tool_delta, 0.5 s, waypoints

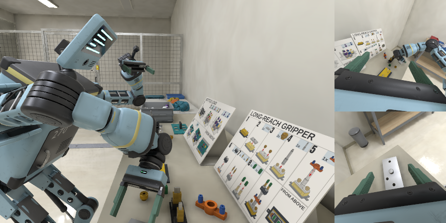R -85 350 405, -27 65 -71, -93 0 36, 95. L -122 -14 896, 51 28 -81, -84 -3 -54, 110. Base. Camera 407, 0 20 98, 100 -1 0

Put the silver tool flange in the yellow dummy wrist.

R496500508501498500489 L500500500 B500500500
